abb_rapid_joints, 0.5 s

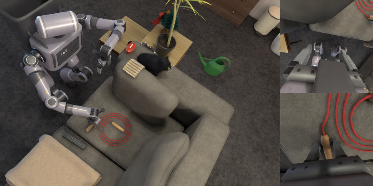R joints 67 23 -79 56 71 -79 123, 560 -217 12, 0 0 -100, 100 0 0, 42. L joints 103 27 -85 104 104 -98 78, 393 93 283, 0 0 -100, 0 -100 0, 94. Torso joints 119. Camera 910 -734 1754, -11 49 -87, 81 55 21
T_ROB_R: MoveAbsJ [67.2,23.4,-79.3,56.0,71.5,-79.4,122.7], vmax, fine, tool0;
T_ROB_R: g_MoveTo 42.4;
T_ROB_L: MoveAbsJ [103.1,27.0,-85.0,104.0,104.1,-97.6,78.5], vmax, fine, tool0;
T_ROB_L: g_MoveTo 94.0;
Set_torso [119.5];

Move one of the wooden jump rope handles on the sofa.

T_ROB_R: MoveAbsJ [68.1,23.6,-80.1,56.4,72.2,-79.8,122.8], vmax, fine, tool0;
T_ROB_R: g_MoveTo 0.0;
